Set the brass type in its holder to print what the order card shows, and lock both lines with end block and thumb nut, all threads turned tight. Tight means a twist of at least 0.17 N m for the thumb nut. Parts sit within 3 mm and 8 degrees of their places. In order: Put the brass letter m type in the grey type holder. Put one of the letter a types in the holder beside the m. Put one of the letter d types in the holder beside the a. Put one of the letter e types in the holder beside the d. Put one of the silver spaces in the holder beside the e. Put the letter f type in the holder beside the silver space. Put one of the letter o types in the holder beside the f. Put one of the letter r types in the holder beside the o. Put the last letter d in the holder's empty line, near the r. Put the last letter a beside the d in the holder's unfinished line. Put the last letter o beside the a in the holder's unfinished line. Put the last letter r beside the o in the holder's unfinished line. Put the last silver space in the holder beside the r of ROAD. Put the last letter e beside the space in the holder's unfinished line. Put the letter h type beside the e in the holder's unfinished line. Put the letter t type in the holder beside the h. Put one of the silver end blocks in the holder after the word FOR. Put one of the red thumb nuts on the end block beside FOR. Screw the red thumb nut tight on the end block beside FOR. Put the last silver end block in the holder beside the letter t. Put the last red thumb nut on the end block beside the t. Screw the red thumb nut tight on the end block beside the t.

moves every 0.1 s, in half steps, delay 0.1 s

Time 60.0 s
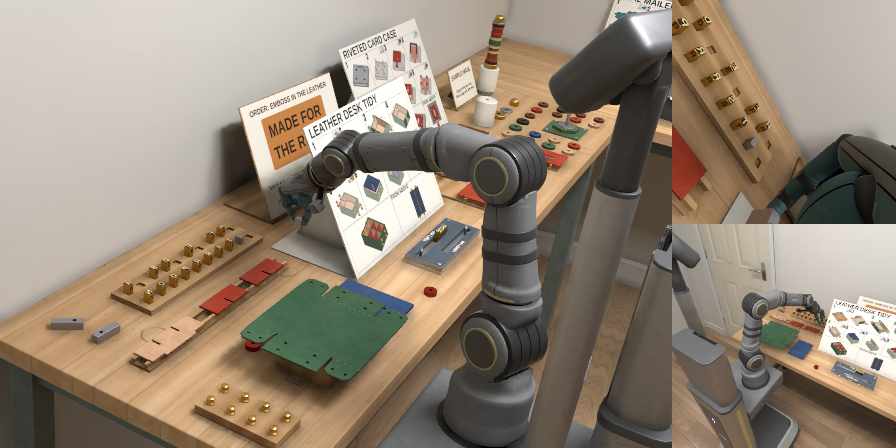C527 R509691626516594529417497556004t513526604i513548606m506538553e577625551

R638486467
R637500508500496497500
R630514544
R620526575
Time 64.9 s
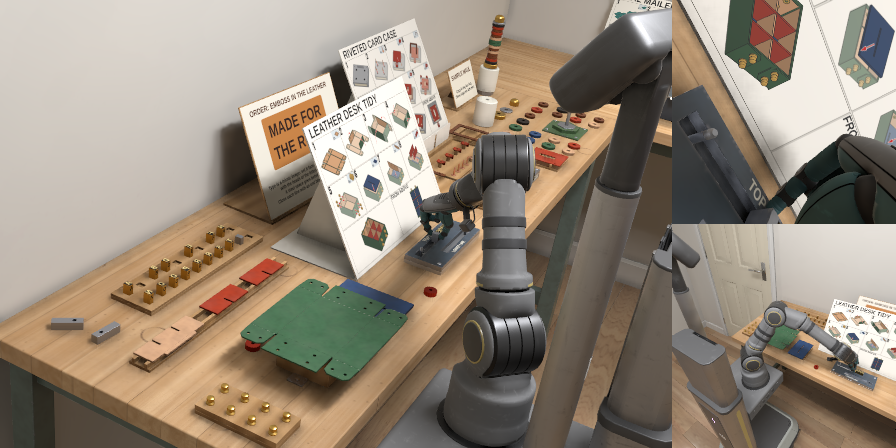C527 R577712666516594531414498551006t513525604i514549606m506538553e580632572

Rt500495500i499507500m500500502
R500498500i499507500
R500490500m500499505
R498480499t501500500m500500505
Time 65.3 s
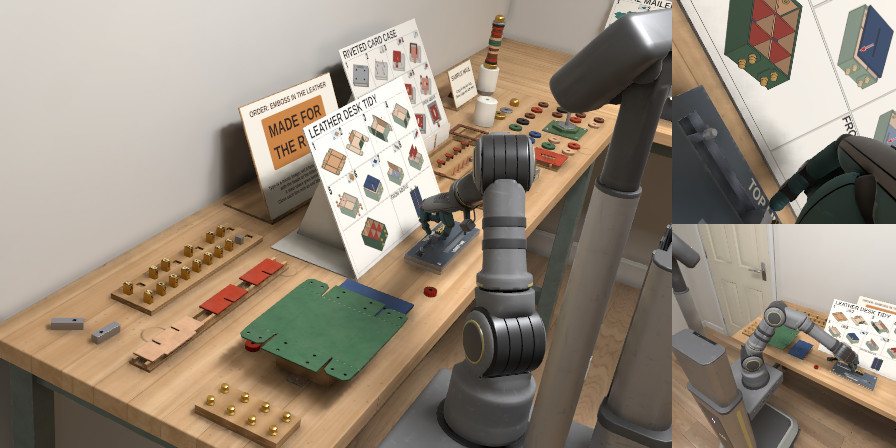C527 R577712666516594531414498551013t512521604i513555606m506538554e580632572

R492464491t500501500m499500505
R483452480m499500504
R465448455499500502500m500499503
R450452429496500502500
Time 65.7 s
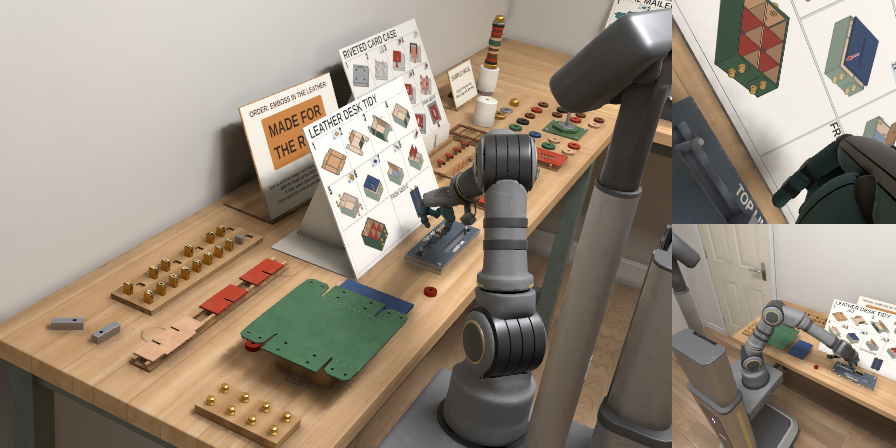C527 R576707665516594531414498551014t513521604i513558606m505537560e581631569

R433458406495498503500
R421462392493498505500m500500501
R415462386493496505500
R411462385493496505500
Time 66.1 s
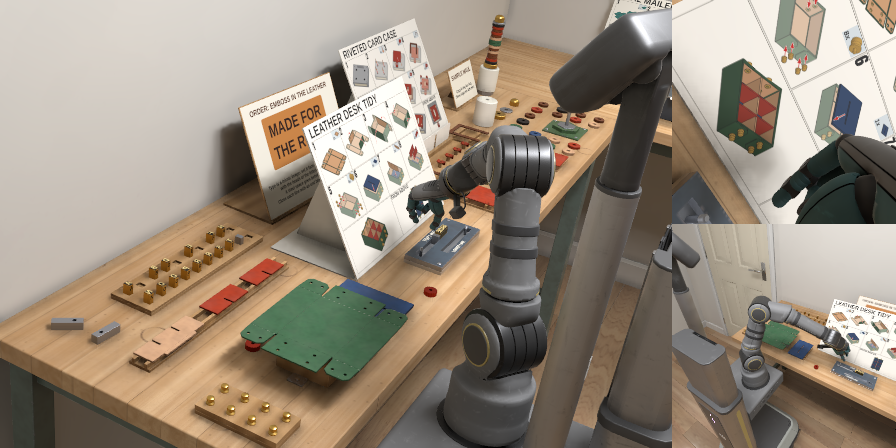C527 R567700652515594530414497551014t513521604i513558606m506536562e584625555

R407462387493496505500
R401464390490498505500
R395468398489498507500
R387472410489498507500
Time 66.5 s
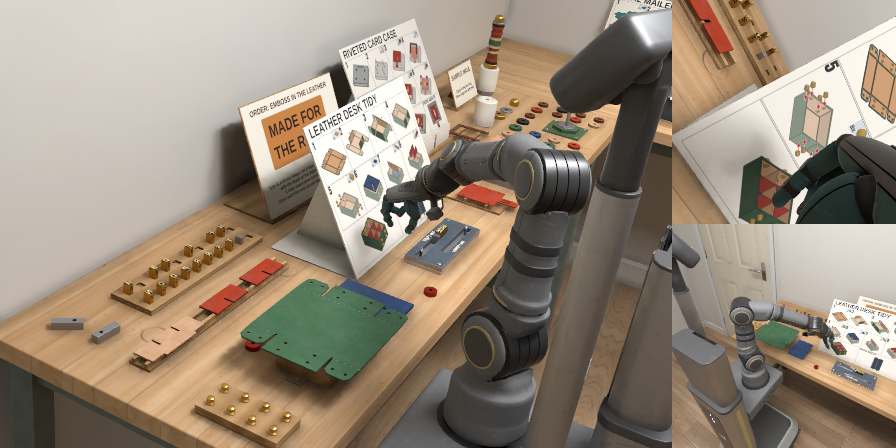C527 R552694633511596527413496550014t513521604i513558606m505536562e591624540

R375480428486498507500
R365488446485498508500
R357498471484500507500
R352508493484500510500
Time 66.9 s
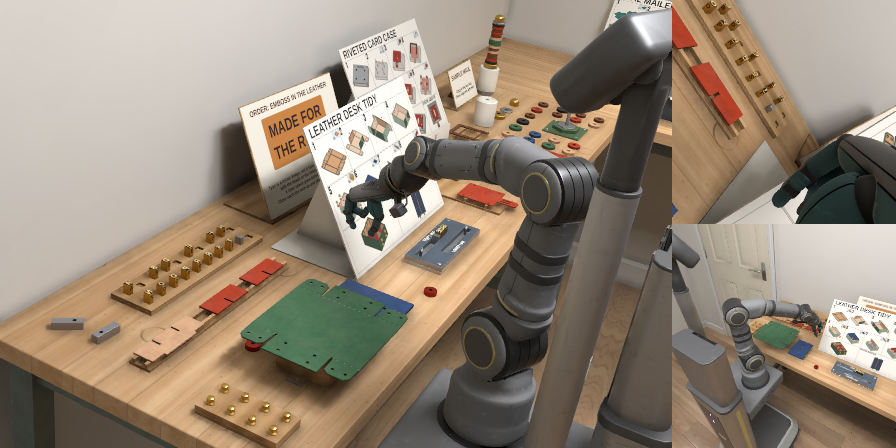C527 R533690620508598521413497549014t513521604i513558606m505536562e592624536

R352516514485502508500
R354524531485502508500
R356528543486502507500
R360532551486502507500
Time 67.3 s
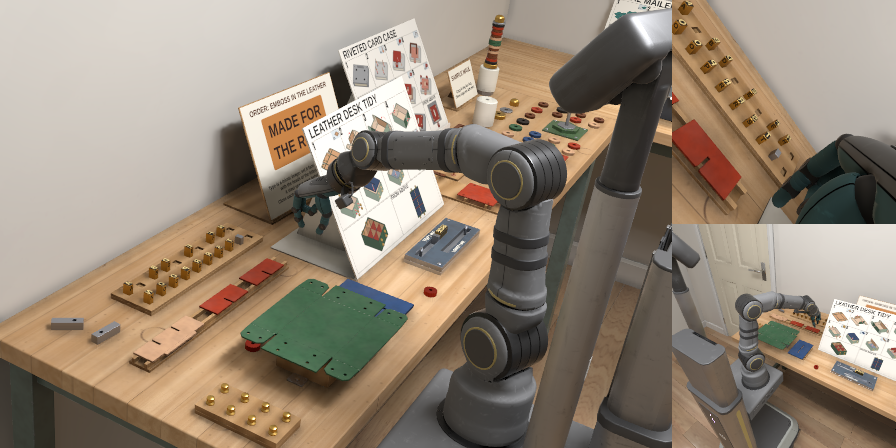C527 R509692620504599512413498550014t513521604i513558606m505536562e581624548

R363536560488502508500
R368538566489504507500
R375540570492502506500
R384540572493502505500
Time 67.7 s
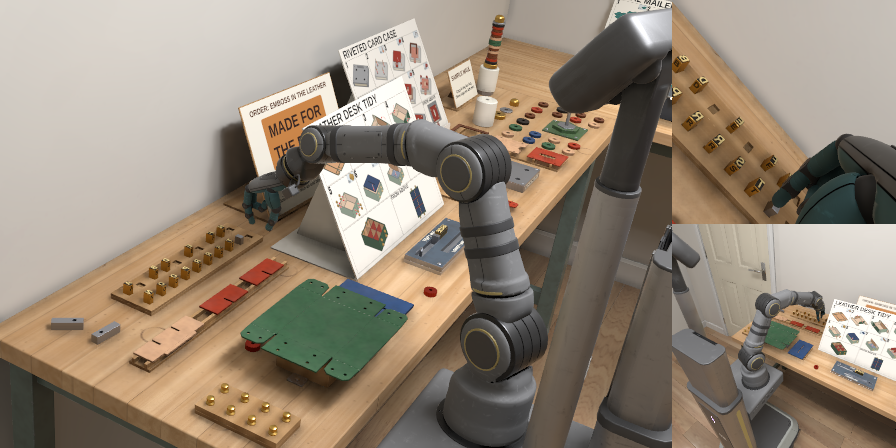C527 R487697629502600504414499551014t513521604i513558606m505536562e565632563

R400540565
R418540557
R445538540500500503500
R469536524
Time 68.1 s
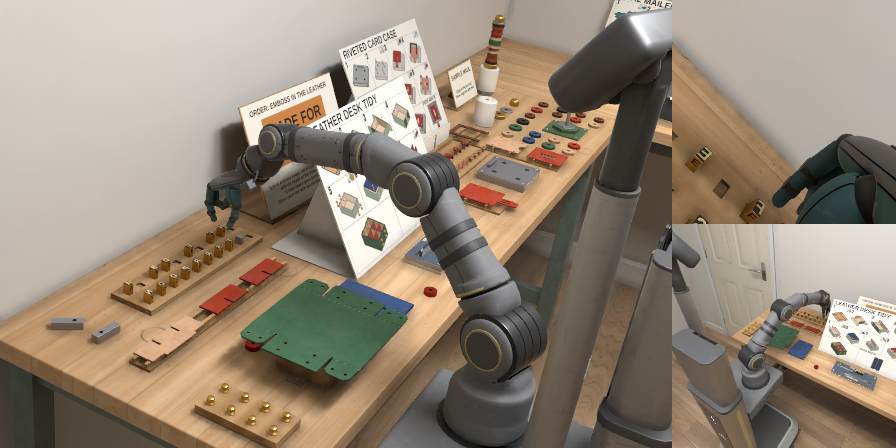C527 R470703639500600500415500552014t513521604i513558606m505536562e551647575

R487526512
hold
hold
hold
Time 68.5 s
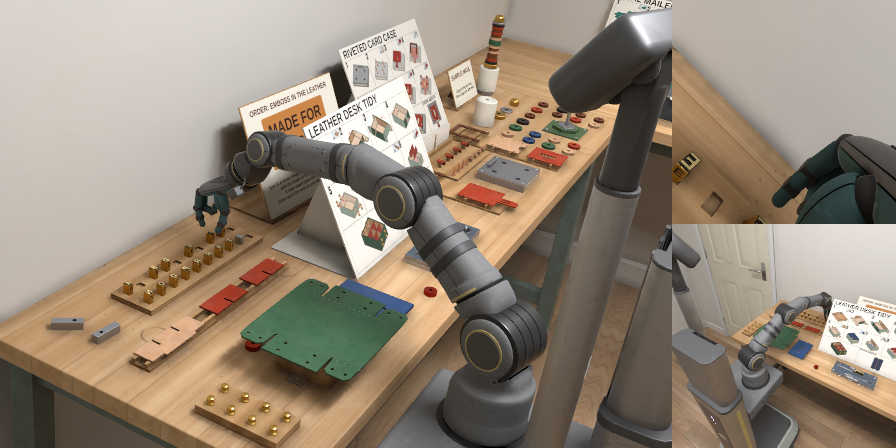C527 R466708642499600500415499552014t513521604i513558606m505536562e548653578

hold
hold
R502498501
hold
R504498501
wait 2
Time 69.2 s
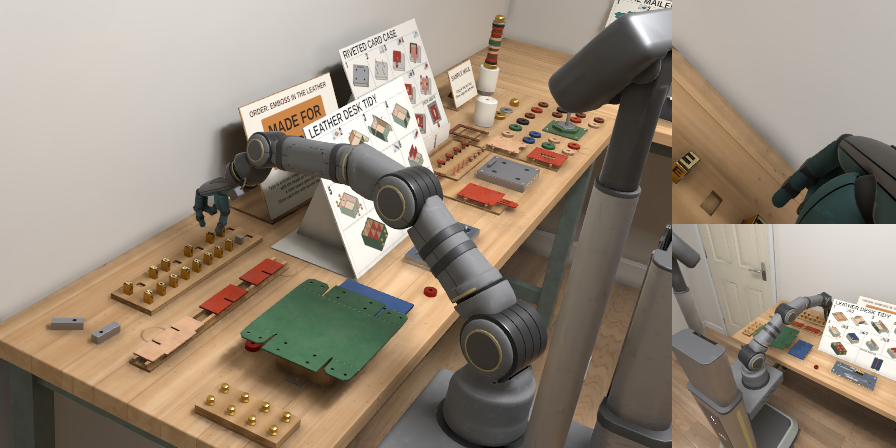C527 R466708642499600501415499552014t513521604i513558606m505536562e548653578

R500500500
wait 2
R500516500t500504500i500494499
R502530501
R502532501t500504500i500494500
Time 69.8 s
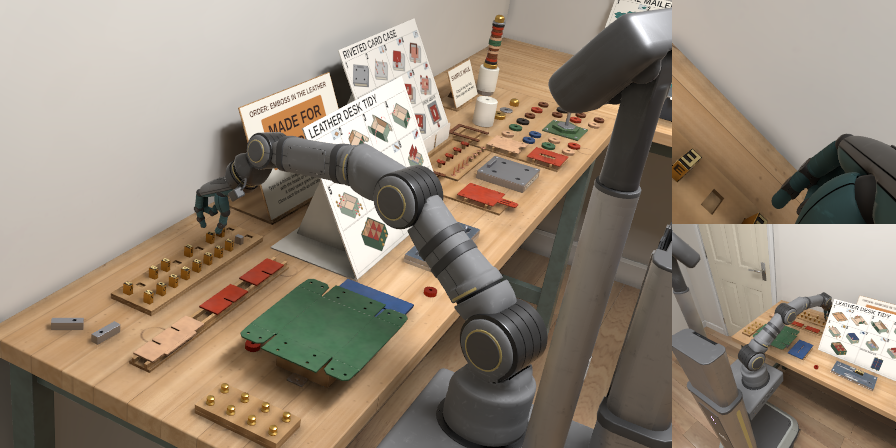C527 R466709642499600501415499552011t513523604i513555605m505536562e548653578

Rt500504500i500496500
R500508500i500496500
Rt500504500i501495500
Rt500501499i500498499
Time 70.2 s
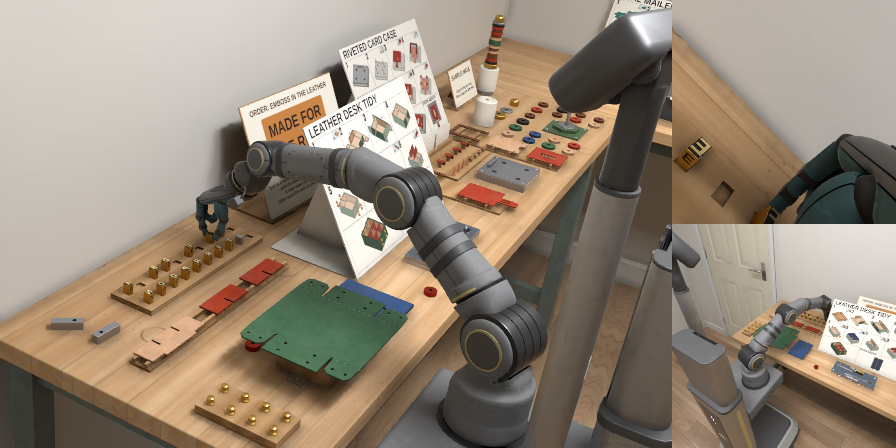C527 R466713642499600501415499552005t513526604i513551606m505536562e548653579

Rt501505499i501494498m500500499
Rt501509497i502490496m500500497
R500498500t501510497
R500488500t501511497i502490497m500500497
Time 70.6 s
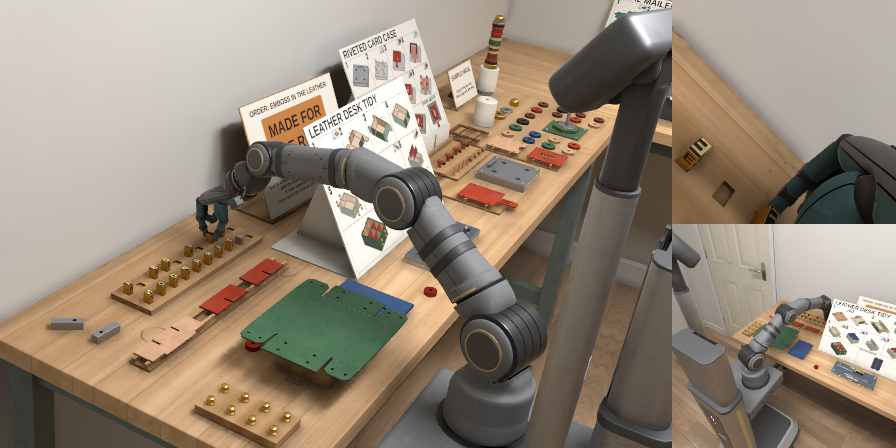C527 R466713642499600501415499552003t513527604i514549605m505537561e548653579

R501474498t501510497m500500497
R504450498
R512434495m500500497
R539426478500502500500
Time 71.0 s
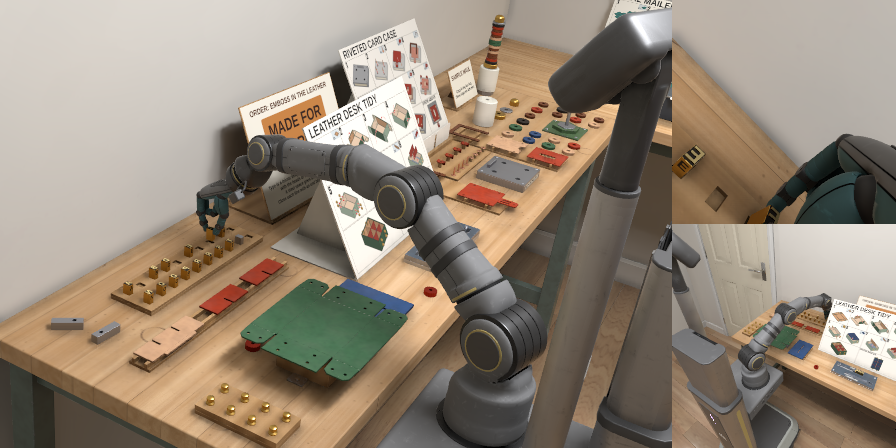C527 R466708642499600501415499552003t513527604i514549605m506537557e548653578

R569428462500504500500
R596434445501510498500m500500498
R610440436501516498500
R619444433501518498500
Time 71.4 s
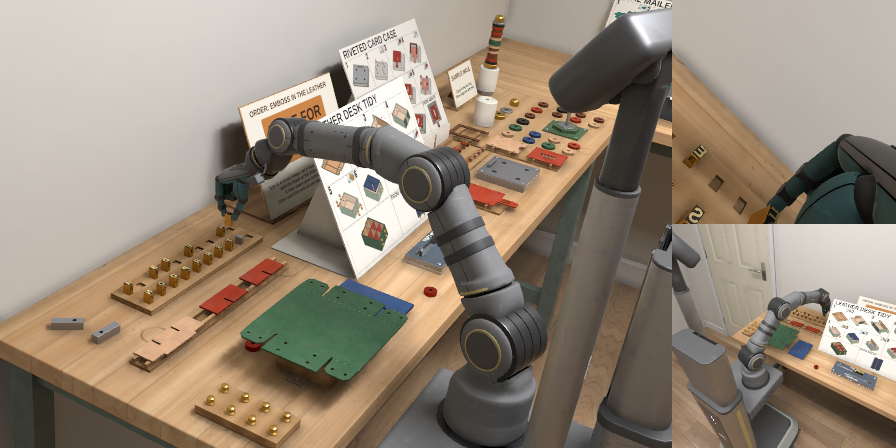C527 R477697636499600502416498555003t513528604i514549605m506537555e555641572

R625448436500516497500m500501498
R628450441501510496500
R629454447
R634458456501502496500
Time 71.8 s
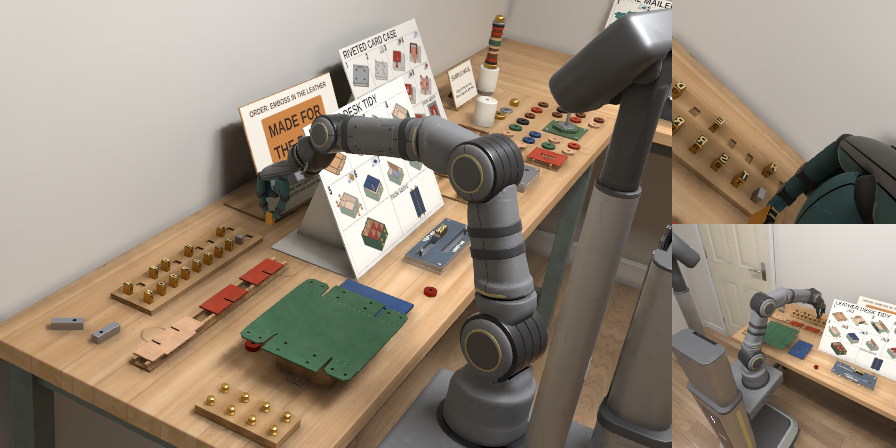C527 R496689626500600503421498561003t513528604i514549606m506538553e571628557

R638464467501500496500
R642474484501498496500
R644486504503498497500
R639502528
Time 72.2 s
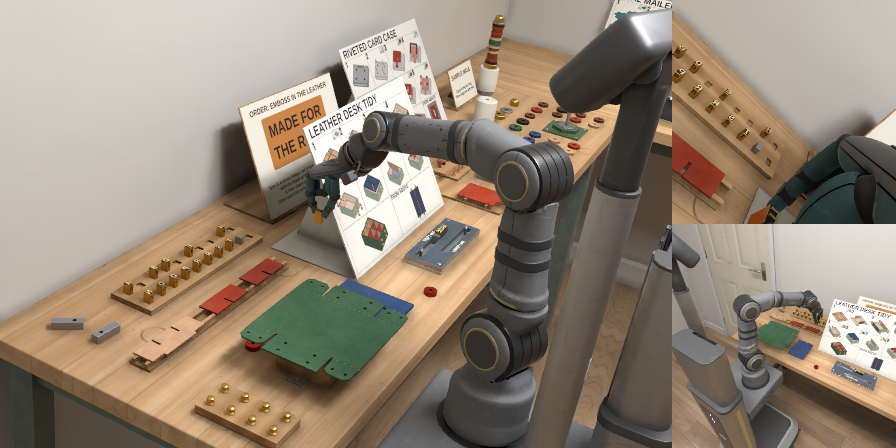C527 R519683621501600504421498561003t513528604i514549606m506538553e585624544

R632516551t502509497
R622528572500500497500
R612536584501500496500
R604542593501496496500
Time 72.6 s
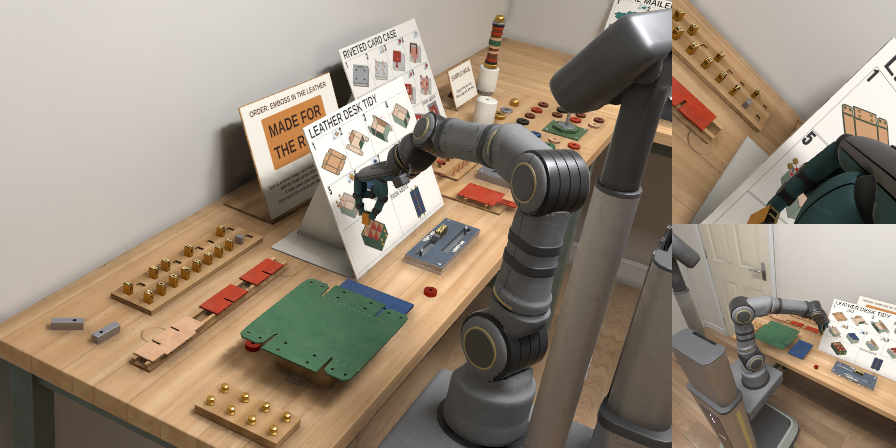C527 R540686629502600505420498561003t514527604i514549605m506538553e590624541

R600546598501492496500
R598548601498486490500
R595548604493482486500
R592546602491484479500
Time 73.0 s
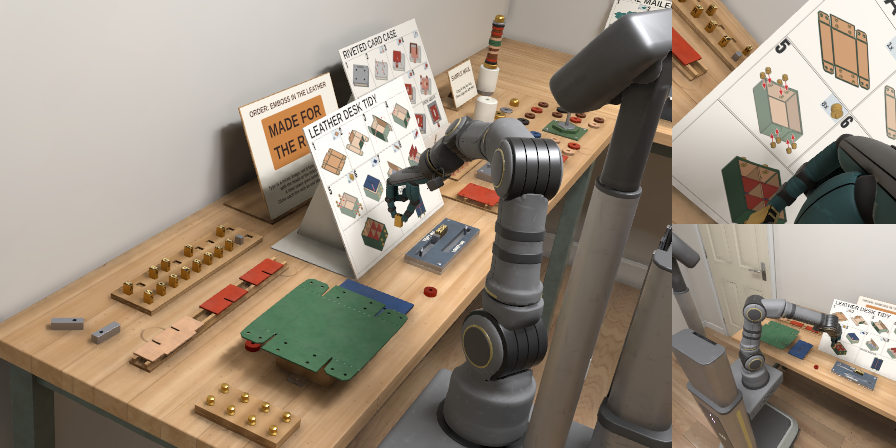C527 R556693644505600504418502557003t514527604i514549605m506538553e584625552

R587546595488490477500
R581542581490496478500
R568538565491498482500
R548534546
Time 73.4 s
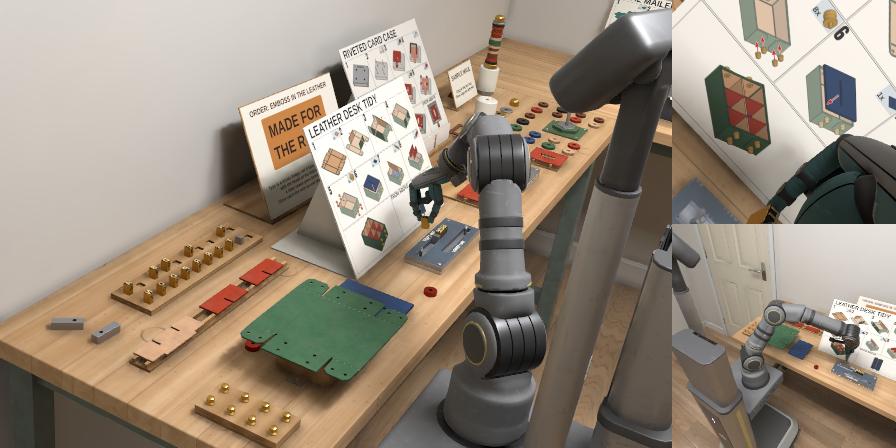C527 R570700659516599498415515551003t514527604i514549605m506538553e578632571

R529530527
R512522513
hold
hold
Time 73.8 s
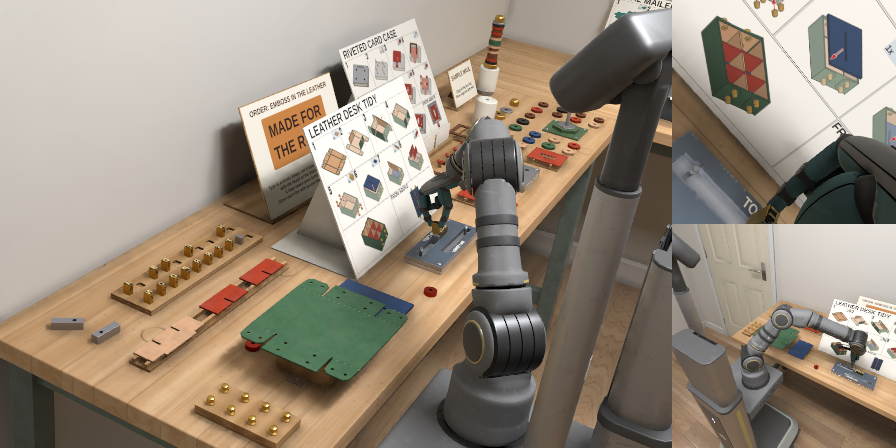C527 R576705663519598497416518551003t514527604i514549605m506538553e578637579

hold
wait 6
R497508500501500498500
R499518502
R499524502
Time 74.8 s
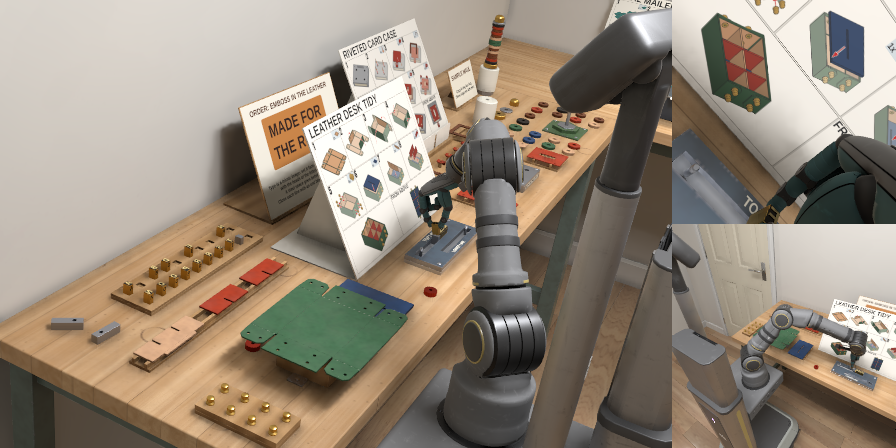C527 R576705663520598497416518551003t514527604i514549605m506538553e578637579

R499526502
R496520502
R495514503
R493508505
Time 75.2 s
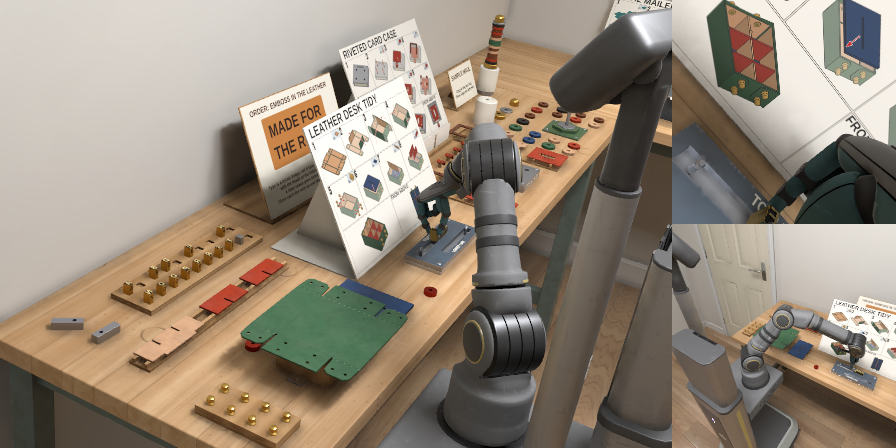C527 R575709664520598498416518551003t514527604i514549605m506538553e578637580

R493504505502500501500
R497504503506500508500
R503504500510500516500t503509498i501490496
R510508498513500524500
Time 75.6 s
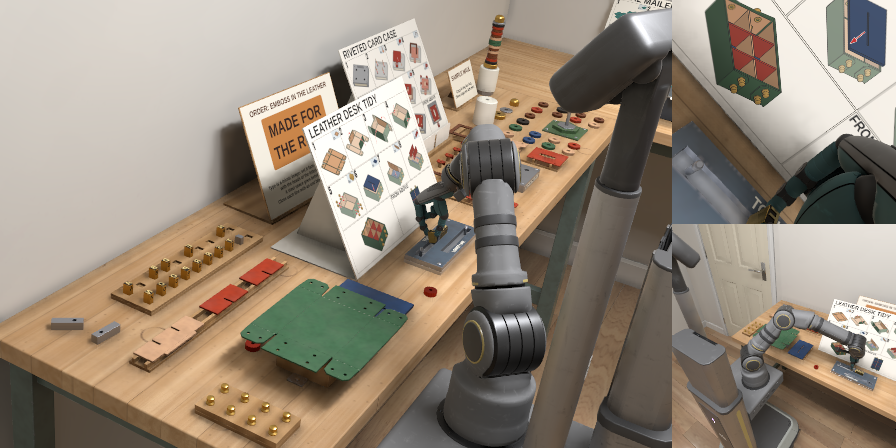C527 R575710664519598499416517551004t514527604i514549605m506538553e578638580

R511510496514500527500
R511508499510500522500
R507504501508500515500t501512496
hold
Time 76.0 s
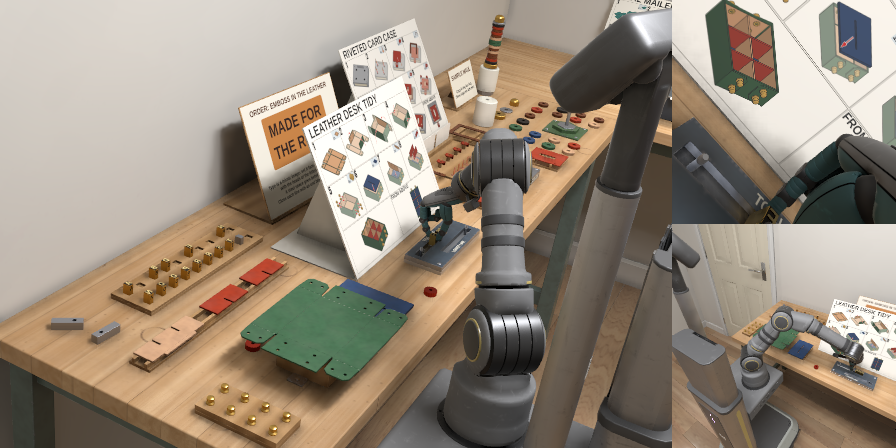C527 R576712664506600506414502552004t515526605i514548605m506538553e582636579

R502502501
hold
Rt500510497
hold
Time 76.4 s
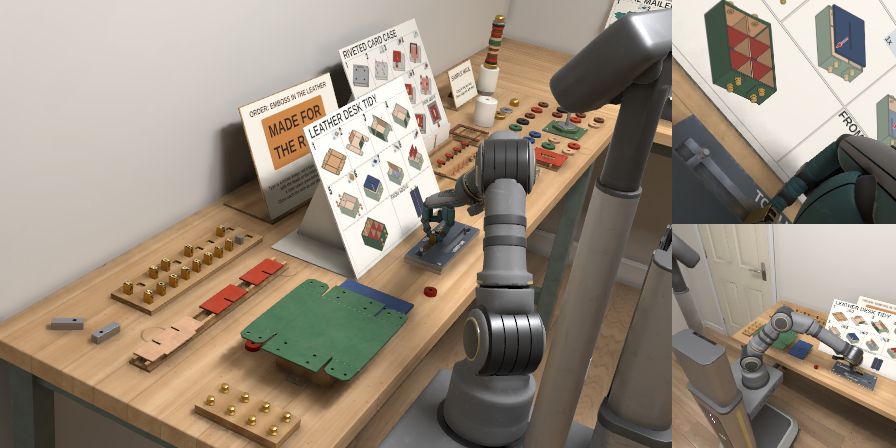C527 R576712664503600508414499552004t515527604i514548605m506538553e583636579

hold
R500498500t500505499i500495499
Rt501500500i500499500
R498498499t500499500i500501500
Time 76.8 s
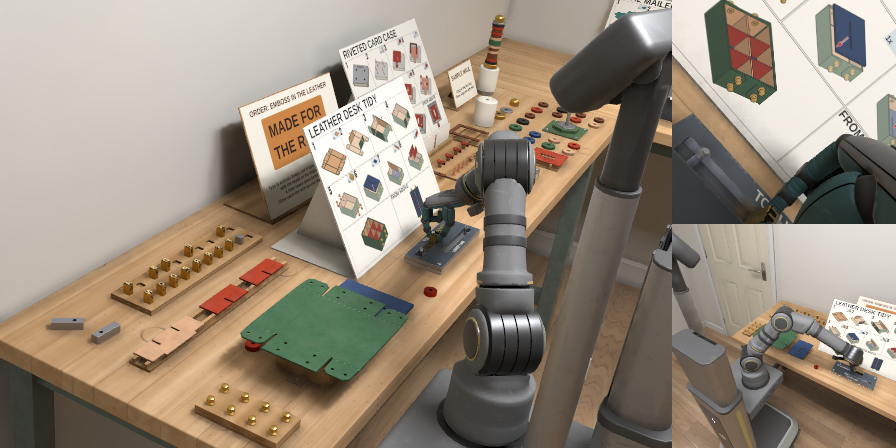C527 R576712664503600508414499552004t515527604i514549605m506538553e583636579

R497498500t500498500i500501500
Rt500498500i500502500
Rt500498500i500503500
Rt500496500i500506500m500499504
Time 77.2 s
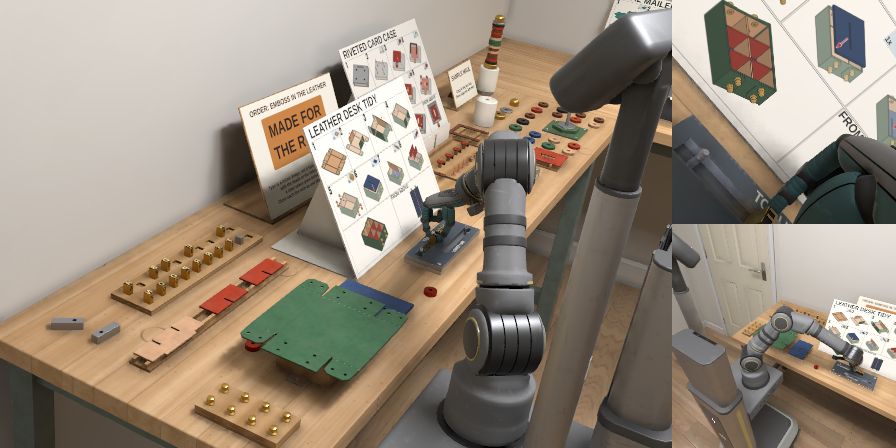C527 R576712664503600508414499552007t515524604i514551606m506538553e583636579

R500498500t499497500i499506500
R500492500m500500505
R498480499m500500505
R494464492t499500500m500500505
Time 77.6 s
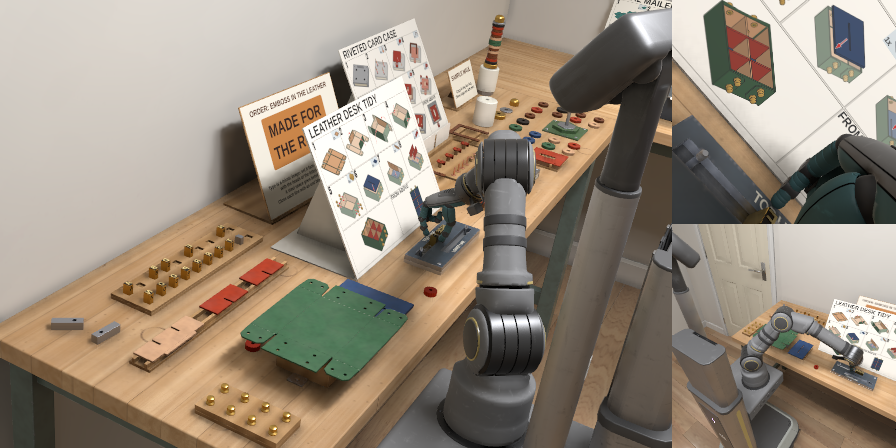C527 R576712664503600508414499552013t514521604i513557606m506537557e583636579

R487450481
R471446457t499500500
R455448433499500502500m500500501
R437454410
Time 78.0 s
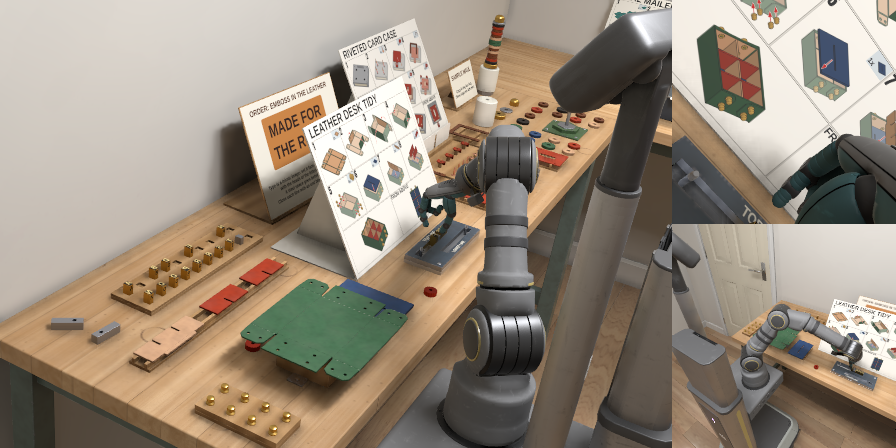C527 R575705662503600508414498552014t513521604i513558606m506537561e583633575

R428458397496500502500
R417460391
R411464391
R406466394
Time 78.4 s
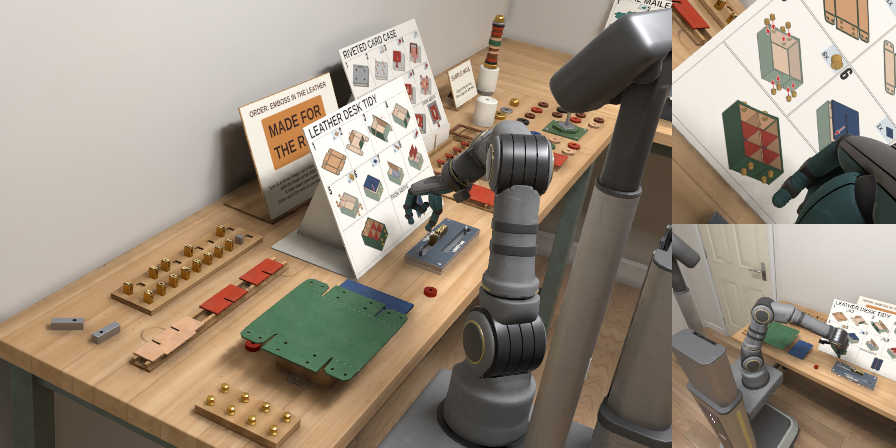C527 R564698647502600507415498552014t513521604i513558606m506536562e584626558

R402472399497500500500
R395476404496500502500
R389482409
R382488416
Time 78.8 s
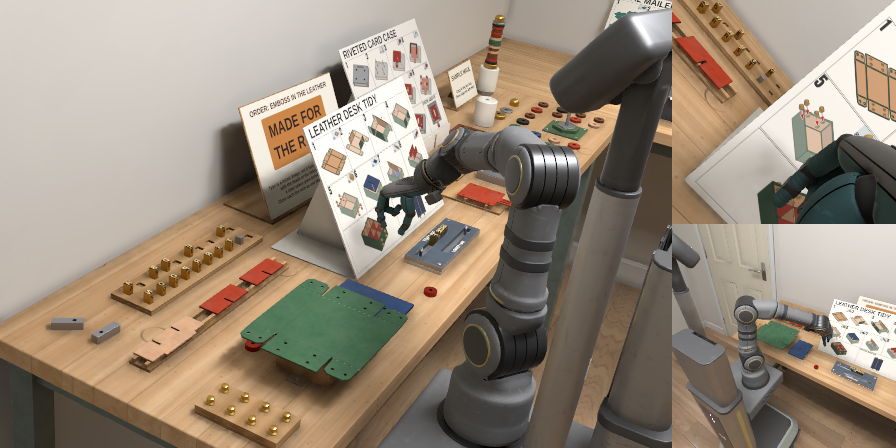C527 R548693630502600506415499552014t513521604i513558606m506536562e588624543

R376494424497498503500
R371502436
R368508443496500502500
R364514450
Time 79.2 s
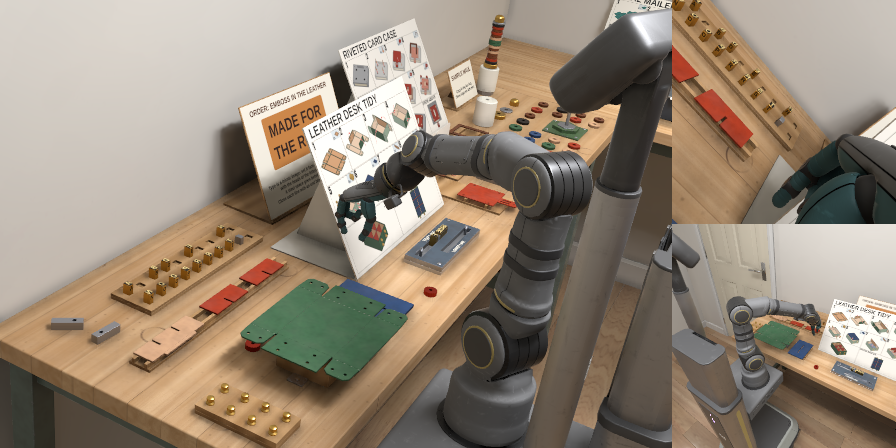C527 R529692617501600505414498552014t513521604i513558606m506536562e589624538

R360516458
R361520463497500503500
R360524468
R360526471497500503500
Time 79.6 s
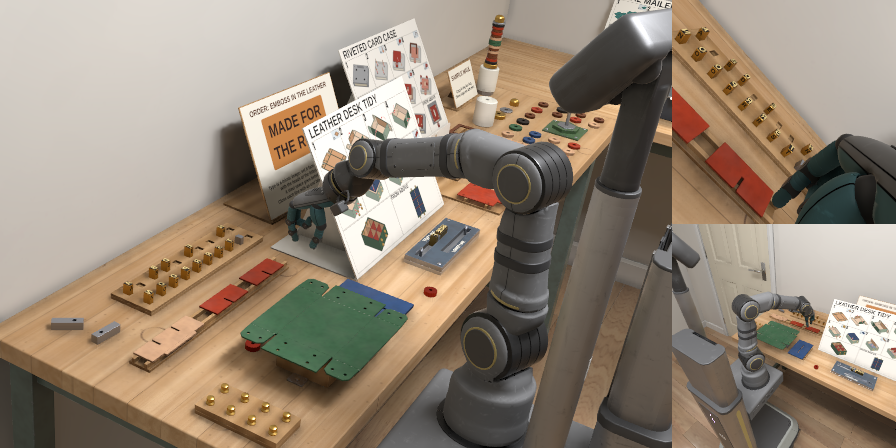C527 R507694610501600503415499552014t513521604i513558606m506536562e583624544

R357528474
R359528475497500503500
R359530475
R363530476
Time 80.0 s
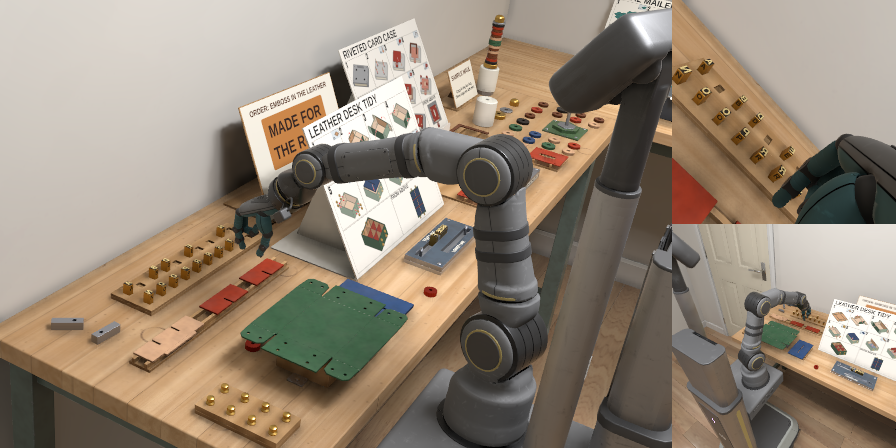C527 R484698605501600502415500552014t513521604i513558606m506536562e571627553

R370528477
R386528480
R408528485499502502500
R437532491
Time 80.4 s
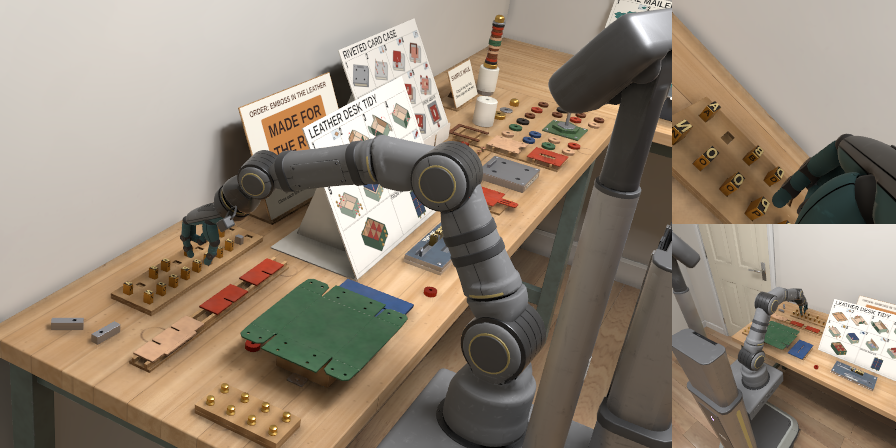C527 R463703601500600501415500552014t513521604i513558606m506536562e556634559

R464532496
R484524500
hold
hold
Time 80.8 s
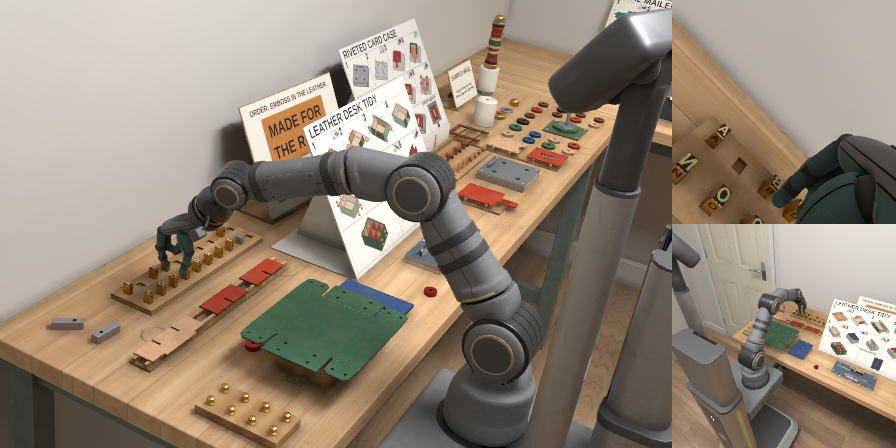C527 R455708599500600500415500553014t513521604i513558606m506536562e549639560

hold
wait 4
R503500503
hold
hold
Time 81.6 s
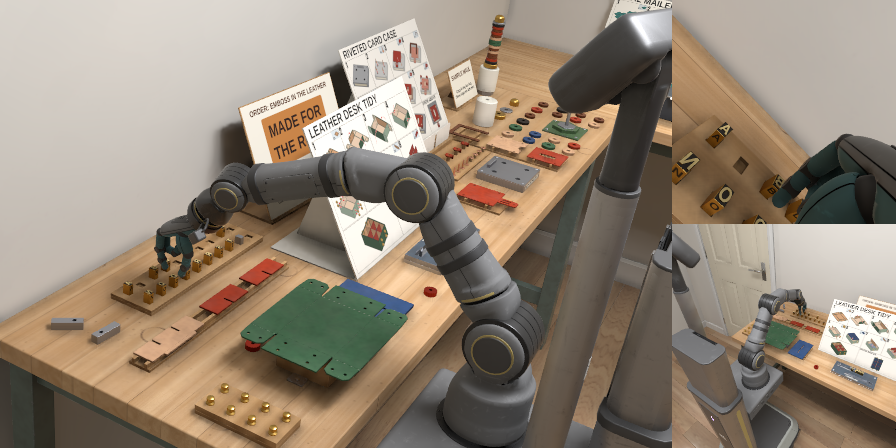C527 R455708599499600500415499553014t513521604i513558606m506536562e549640560

hold
hold
R500516500500498500500t500505500i500494500
R500530500
R500532500t500505500i500494500
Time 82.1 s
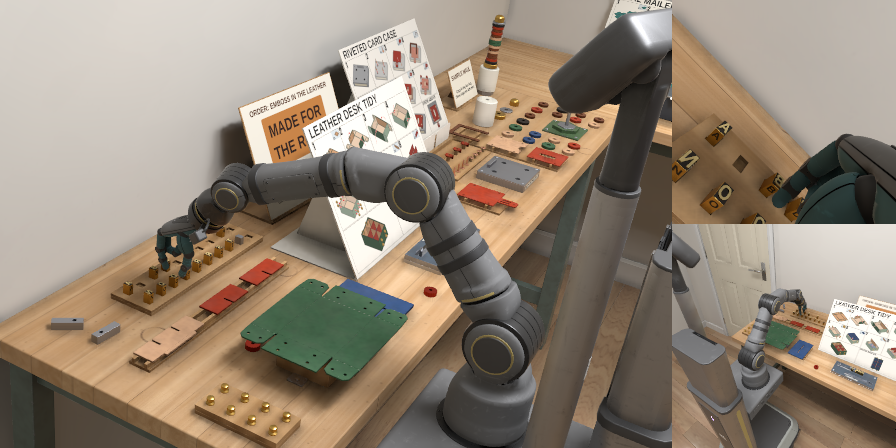C527 R455709600499600501415499552012t513522604i513557606m506536562e549640560

Rt500504500i501494500
Rt500504500i501494500
R502502501t500501500i500497500
Rt500504499i500494498
